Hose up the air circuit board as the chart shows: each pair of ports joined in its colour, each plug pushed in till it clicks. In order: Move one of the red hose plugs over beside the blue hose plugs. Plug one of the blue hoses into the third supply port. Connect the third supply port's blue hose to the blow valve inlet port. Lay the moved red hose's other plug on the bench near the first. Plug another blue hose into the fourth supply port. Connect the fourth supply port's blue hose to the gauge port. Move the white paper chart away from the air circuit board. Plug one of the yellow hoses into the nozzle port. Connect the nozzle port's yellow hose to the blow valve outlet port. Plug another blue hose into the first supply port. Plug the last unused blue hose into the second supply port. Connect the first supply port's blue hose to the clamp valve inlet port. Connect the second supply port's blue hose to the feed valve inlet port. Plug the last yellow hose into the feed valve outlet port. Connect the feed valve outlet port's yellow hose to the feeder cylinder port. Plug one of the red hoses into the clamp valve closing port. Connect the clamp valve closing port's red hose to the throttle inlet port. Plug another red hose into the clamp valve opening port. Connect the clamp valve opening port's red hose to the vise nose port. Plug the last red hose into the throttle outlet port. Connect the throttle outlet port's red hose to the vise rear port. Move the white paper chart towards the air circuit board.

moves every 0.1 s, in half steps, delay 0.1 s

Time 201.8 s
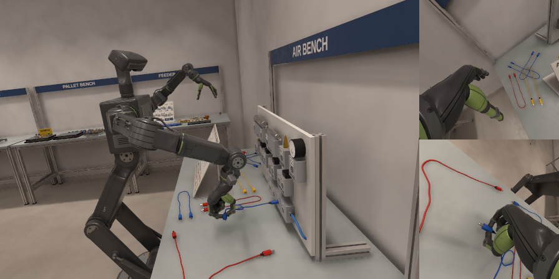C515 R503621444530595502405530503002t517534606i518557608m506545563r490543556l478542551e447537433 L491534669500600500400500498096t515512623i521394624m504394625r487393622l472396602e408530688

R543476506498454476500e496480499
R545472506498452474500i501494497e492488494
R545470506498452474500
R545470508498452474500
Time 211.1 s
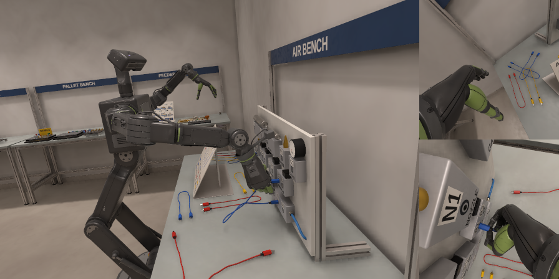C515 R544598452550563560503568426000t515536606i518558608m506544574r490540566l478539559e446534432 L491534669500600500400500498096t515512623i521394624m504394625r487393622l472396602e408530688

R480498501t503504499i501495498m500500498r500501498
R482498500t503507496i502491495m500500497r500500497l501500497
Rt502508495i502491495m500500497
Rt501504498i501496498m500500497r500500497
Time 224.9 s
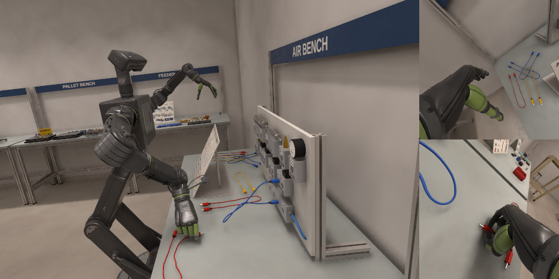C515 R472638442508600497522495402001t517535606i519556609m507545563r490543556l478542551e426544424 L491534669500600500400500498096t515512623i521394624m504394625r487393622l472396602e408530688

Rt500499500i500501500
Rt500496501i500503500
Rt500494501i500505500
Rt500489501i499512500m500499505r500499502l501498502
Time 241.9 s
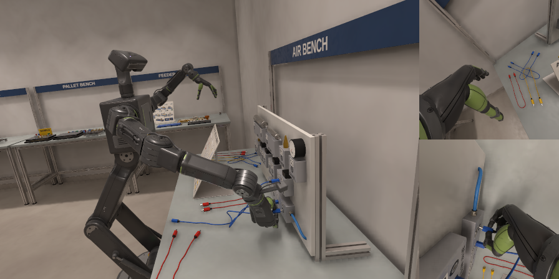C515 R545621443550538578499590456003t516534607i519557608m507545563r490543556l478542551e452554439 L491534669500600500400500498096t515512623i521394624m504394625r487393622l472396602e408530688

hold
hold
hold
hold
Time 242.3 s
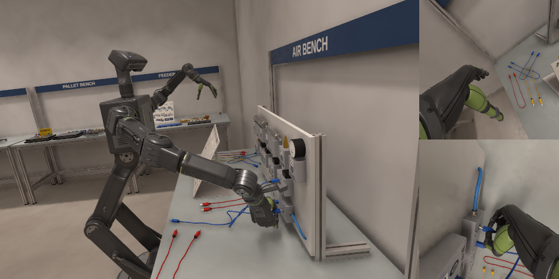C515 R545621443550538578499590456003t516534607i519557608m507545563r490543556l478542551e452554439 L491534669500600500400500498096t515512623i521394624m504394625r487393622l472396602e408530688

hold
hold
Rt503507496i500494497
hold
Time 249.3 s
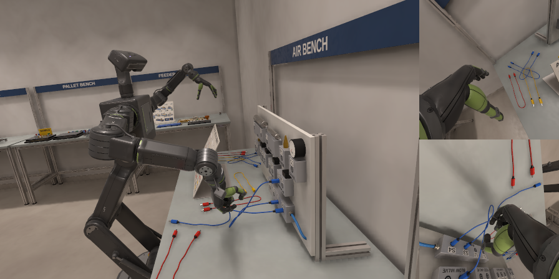C515 R512607441578552534439575525015t517526607i517568608m507544575r490540566l479539560e419538422 L491534669500600500400500498096t515512623i521394624m504394625r487393622l472396602e408530688

R448500517521542526500
R447500519521542526500
R444498524521542526500
R444498526519540526500
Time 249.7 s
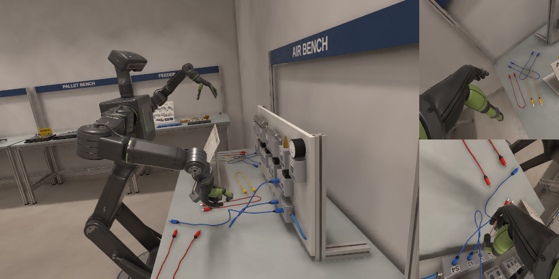C515 R500608444575563518439557555015t517526607i517568608m507544575r490540566l479539560e411537420 L491534669500600500400500498096t515512623i521394624m504394625r487393622l472396602e408530688

R450498524518536522500
R460498522514532517500
R473496515511526512500
R483496508510518506500
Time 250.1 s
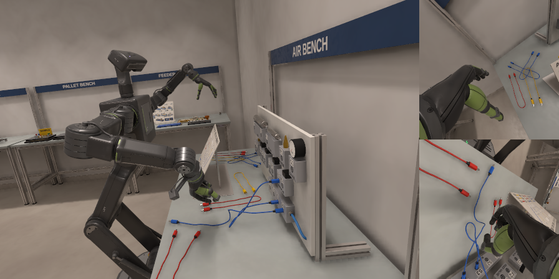C515 R492608448569572508448542574015t517526607i517568608m507544575r490540566l479539560e405535420 L491534669500600500400500498096t515512623i521394624m504394625r487393622l472396602e408530688

hold
R498498500502502501500
R500498500
hold
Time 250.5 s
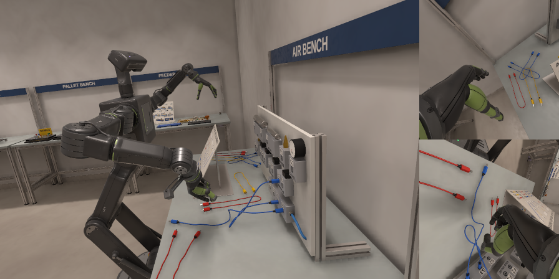C515 R491608449569572507451539578015t517526607i517568608m507544575r490540566l479539560e404535420 L491534669500600500400500498096t515512623i521394624m504394625r487393622l472396602e408530688

B499500500
B491500499
B477500498
R492496500500500498500 B464501498
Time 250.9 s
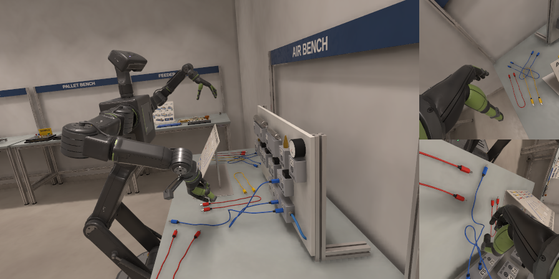C515 R488608448568573507450539578015t517526607i517568608m507544575r490540566l479539560e399535420 L489535669499600500400499498096t515512623i521394624m504394625r487393622l472396602e404530688

B458501498
B461501498
B473500498
hold
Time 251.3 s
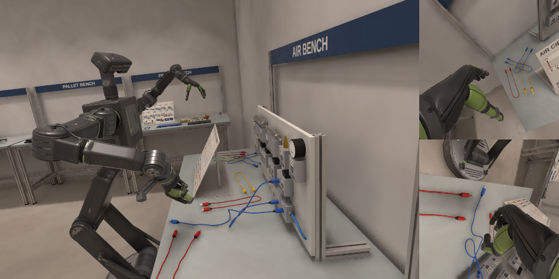C515 R467607448570571506452540578015t517526607i517568608m507544575r490540566l479539560e383535420 L469533668502600500400502499096t515512623i521394624m504394625r487393622l472396602e390530688

hold
hold
hold
hold
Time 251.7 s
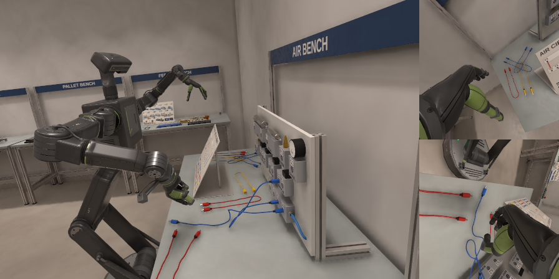C515 R472608448568573507451539578015t517526607i517568608m507544575r490540566l479539560e383535420 L474535668499600500400499499096t515512623i521394624m504394625r487393622l472396602e390530688

hold
hold
hold
hold
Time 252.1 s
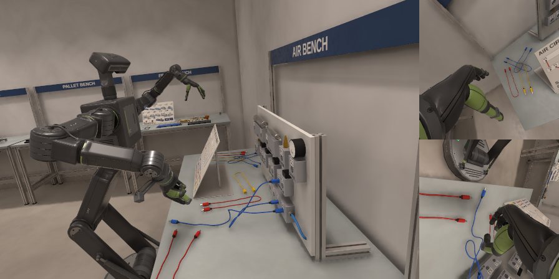C515 R469607447569572506451540578015t517526607i517568608m507544575r490540566l479539560e383535420 L471534668501600500400501499096t515512623i521394624m504394625r487393622l472396602e390530688

hold
R497502505501508506500
R492504510504518516500
R490512517510528524500
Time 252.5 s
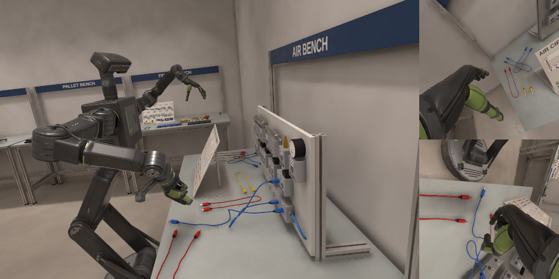C515 R469609448565576503454536581015t517526607i517568608m507544575r490540566l479539560e384535420 L472534668500600500400500499096t515512623i521394624m504394625r487393622l472396602e390530688

R487520524514536532500
R488524526517540533500
R490524527517542533500
R490524527515542535500
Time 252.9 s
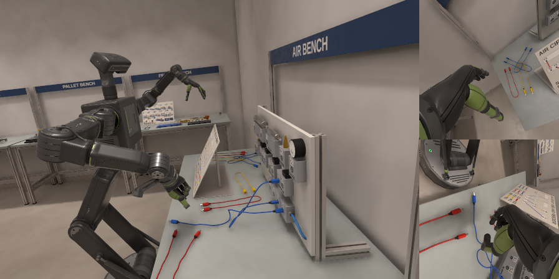C515 R466614453546589497474517595015t517526607i517568608m507544575r490540566l479539560e388536420 L472534668500600500400500499096t515512623i521394624m504394625r487393622l472396602e390530688

R489522530513542536500
R486522528513540536500
R484524529515540535500
R484528529515542535500
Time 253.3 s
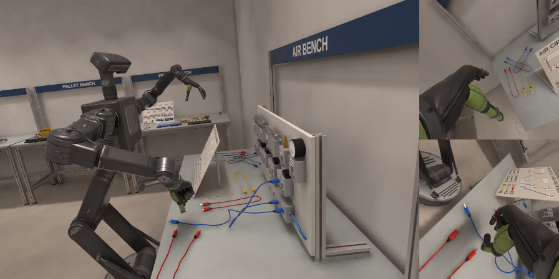C515 R463620459519598497501503600015t517526607i517568608m507544575r490540566l479539560e393538420 L472534668500600500400500499096t515512623i521394624m504394625r487393622l472396602e390530688

R484532529515540533500
R485536524513534528500
R488538517513528519500
R492534510509520512500
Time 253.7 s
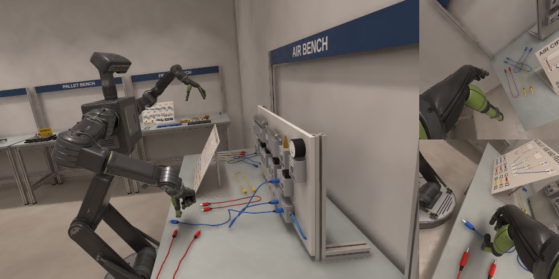C515 R460628465498600505527496596015t517526607i517568608m507544575r490540566l479539560e397541421 L472534668500600500400500499096t515512623i521394624m504394625r487393622l472396602e390530688

R495528503506512507500
R498516500
R498506500
hold
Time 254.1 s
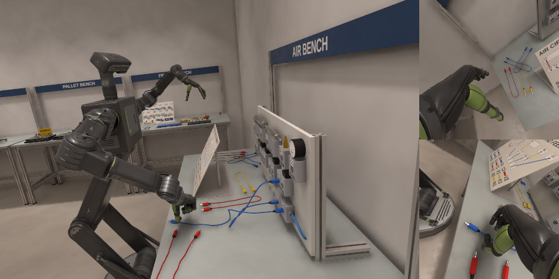C515 R459632466495600508532494594015t517526607i517568608m507544575r490540566l479539560e399543422 L472534668500600500400500499096t515512623i521394624m504394625r487393622l472396602e390530688

hold
hold
R479512505500502500500
R461526508498502500500
R461530508496502501500
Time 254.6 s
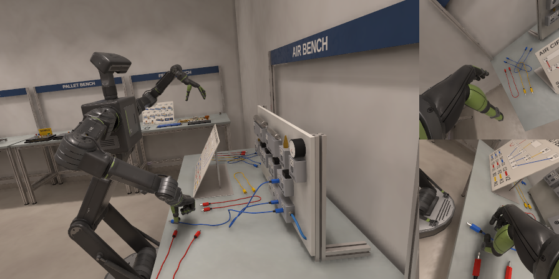C515 R455635467495600507533495594015t517526607i517568608m507544575r490540566l479539560e397543421 L472534668500600500400500499096t515512623i521394624m504394625r487393622l472396602e390530688

R475524506496502499500
R487520505
R495514503
R498508500
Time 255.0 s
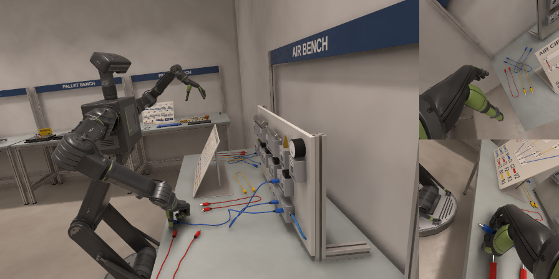C515 R452639468495600505534497594014t517527606i517568608m507544575r490540566l479539560e397543421 L472534668500600500400500499096t515512623i521394624m504394625r487393622l472396602e390530688

hold
R498504500500500502500
hold
hold
Rt500504501i500495500
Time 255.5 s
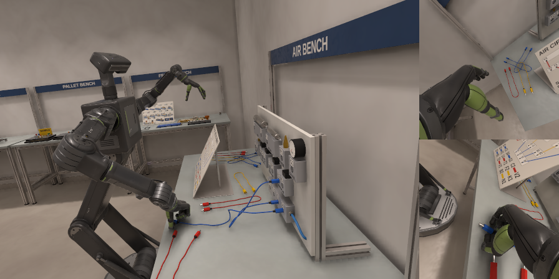C515 R452639468495600505534497594014t517527606i517568608m507544575r490540566l479539560e397543421 L472534668500600500400500499096t515512623i521394624m504394625r487393622l472396602e390530688

hold
hold
Ri500495500
Rt500502501
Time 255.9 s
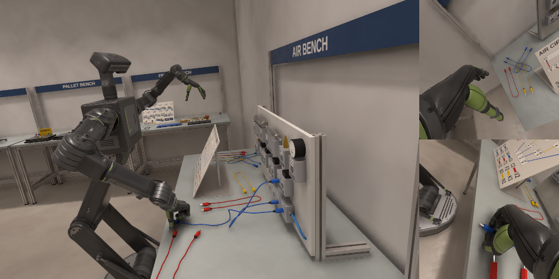C515 R452639467495600505534497594008t517530606i518563608m507544574r490540566l479539560e397543421 L472534668500600500400500499096t515512623i521394624m504394625r487393622l472396602e390530688

Rt500502501i500495500
R498502500t500503501i500495500
R498498500t500501501i500498500
R498492500t501507497i501493496m500500498r500500499l500500499
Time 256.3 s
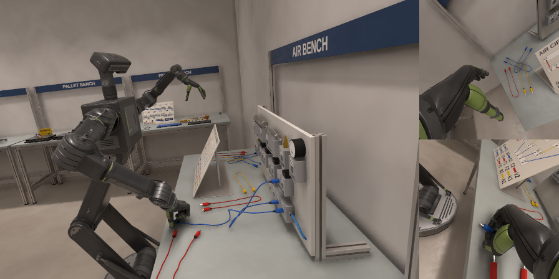C515 R452639468495600505534497594005t517532607i518559608m507544574r490540566l479539560e397543421 L472534668500600500400500499096t515512623i521394624m504394625r487393622l472396602e390530688

R498482500t502515491i503486490m500500497r500500497l500500497
R500474500t503521486i504481486m500500497
R500470500t503520488i504483489m500500497r500500497l501500497
R500470500t503521488i503481489m500500497r500500497l501501498
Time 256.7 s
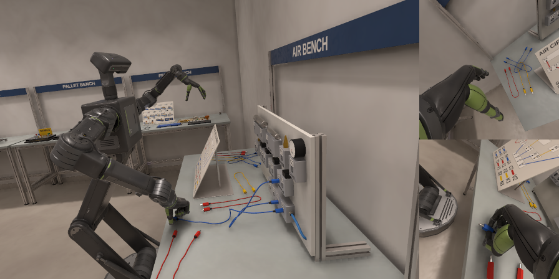C515 R452635468495600505534497594001t518535605i519557606m507544571r490540563l479539557e395542421 L472534668500600500400500499096t515512623i521394624m504394625r487393622l472396602e390530688

R498480499t503520489m500500497l501501498
Ri504480488m500500497r500500497l500500498
Rm500500497r500500497l500500498
hold
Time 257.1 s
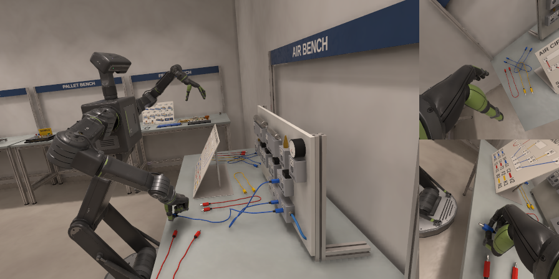C515 R452632467494600505534497594001t518535606i519557607m507544567r490540560l479540554e394541421 L472534668500600500400500499096t515512623i521394624m504394625r487393622l472396602e390530688

R500496500501502498500t503519488i504482488m500500497r500501497l500501498
R508482492505508495500t502515491i503486491m500500497l500501498
R518466481510518489500t501512493i502488493
R536464464514526482500t501510494i502490494m500501498r499501499l500501499
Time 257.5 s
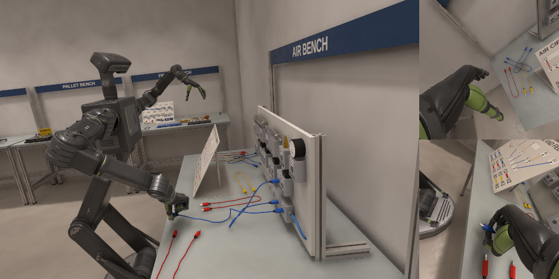C515 R454629466499600509540492591001t518534606i519557607m507544564r491541557l479541552e391539420 L472534668500600500400500499096t515512623i521394624m504394625r487393622l472396602e390530688

R553468450518532475500t501509495i501491495l500501499
R562474443517534471500t502508496r499501499
R564480443515532469500i501492496r500502499
R563480447514532472500t501507496i501493497
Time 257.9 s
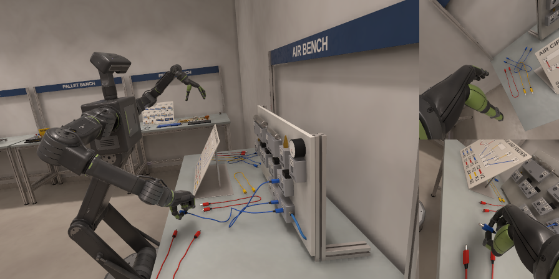C515 R467623455522596519556472578002t518534606i518557607m507545563r490542556l478542551e388537420 L472534668500600500400500499096t515512623i521394624m504394625r487393622l472396602e390530688

R565478449512532472500
R565474449512532472500
R564472449510534473500i501494497
R563470453510534473500t500506496
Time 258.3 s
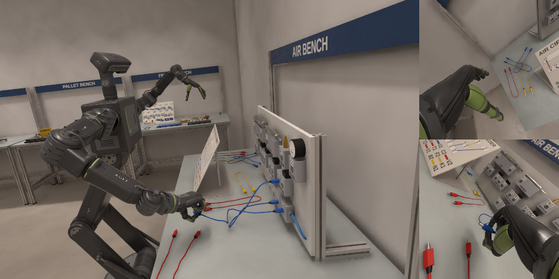C515 R482618444545587519566454560002t518534606i518557608m507545563r490543556l478542551e390539420 L472534668500600500400500499096t515512623i521394624m504394625r487393622l472396602e390530688

R563468455510534473500
R562466458510534475500
R560464458508536475500t501506497
R556462461506536476500
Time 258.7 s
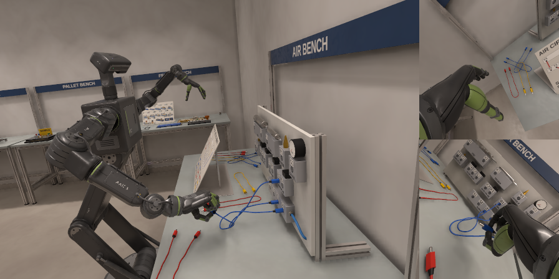C515 R497611434564576510568438539002t518534606i518557608m507545563r490543556l478542551e394541421 L472534668500600500400500499096t515512623i521394624m504394625r487393622l472396602e390530688

R553462466507536478500e521504501
R553460466507538478500
R554456468506540476500
R550458469506542476500
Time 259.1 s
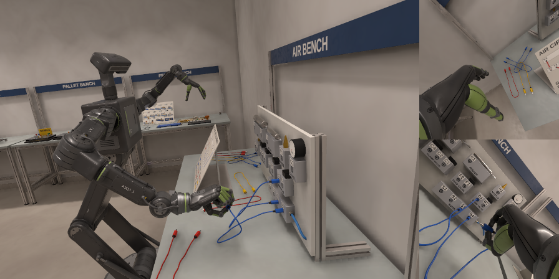C515 R509602425576564495564425517002t518534606i518557608m507545563r490543556l478542551e399543422 L472534668500600500400500499096t515512623i521394624m504394625r487393622l472396602e390531688

R554452470506544476500
R554448470506548476500
R555446472506550474500
R555444474506552474500
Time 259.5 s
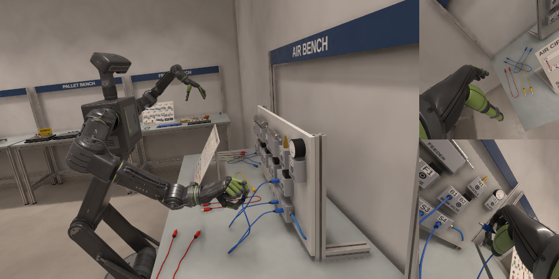C515 R521592418581551470551414493002t518534606i518557608m507545563r490543556l478542551e407548424 L472534668500600500400500499096t515512623i521394624m504394625r487393622l472396602e390531688

R553442474506552474500
R552442479506554476500
R551442481506554476500
R551444483504552474500
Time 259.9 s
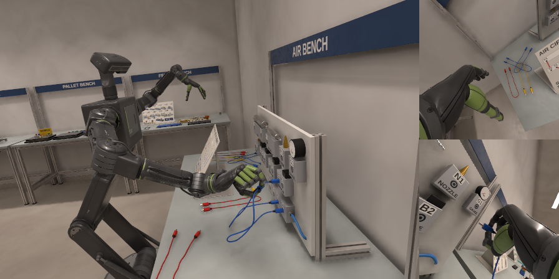C515 R532580411572540443529408473002t518534606i518557608m507545563r490543556l478542551e422553432 L472534668500600500400500499096t515512623i521394624m504394625r487393622l472396602e390531688

R550448485504550474500
R541460492501542481500
R532472494499532488500
R520484497498520492500e545520557
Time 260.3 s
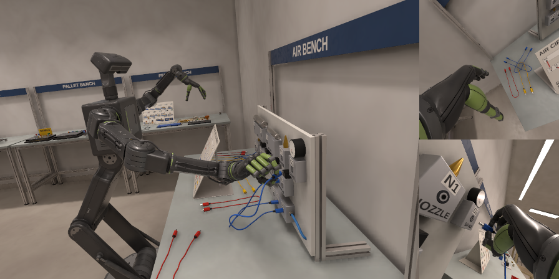C515 R541572408556532424507406466002t518534606i518557608m507545563r490543556l478542551e439558447 L472534668500600500400500499096t515512623i521394624m504394625r487393622l472396602e390531688

R510490500499510494500e524518537
R501498498e513512519
R500498498498502499500e505508513
hold
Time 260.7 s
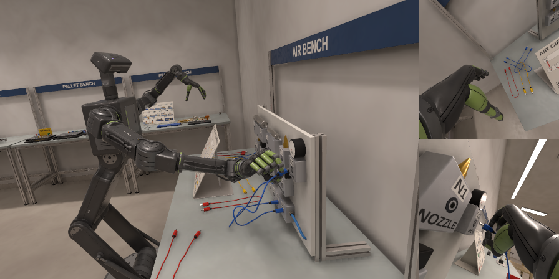C515 R542571407553530421503406467002t518534606i518557608m507545563r490543556l478542551e442561452 L472534668500600500400500499096t515512623i521394624m504394625r487393622l472396602e389530688

hold
hold
hold
hold
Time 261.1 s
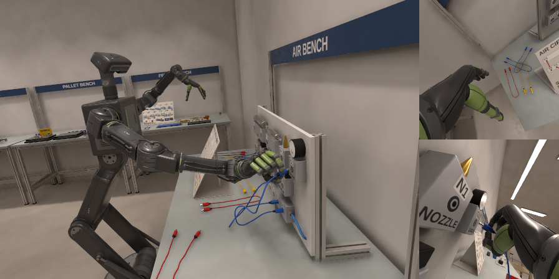C515 R543571407553530420503406467002t518534606i518557608m507545563r490543556l478542551e442561452 L472534668500600500400500499096t515512623i521394624m504394625r487393622l472396602e389530688

hold
R496496499
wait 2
R498498500
hold
R500502502
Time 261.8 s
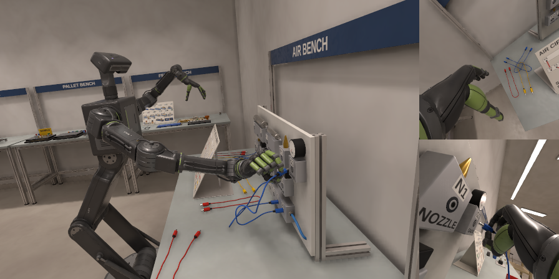C515 R542571407553530420503406467002t518534606i518557608m507545563r490543556l478542551e442561452 L472534668500600500400500499096t515512623i521394624m504394625r487393622l472396602e389530688

R503504503
R505504503
R506500500
R506498499
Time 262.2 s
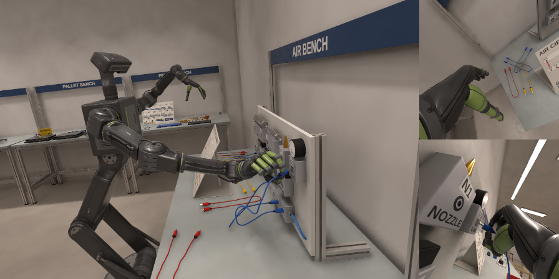C515 R544572408553530420503406467002t518534606i518557608m507545563r490543556l478542551e444562454 L472534668500600500400500499096t515512623i521394624m504394625r487393622l472396602e389530688

R504496501
R502496500
R504498501
R502498501
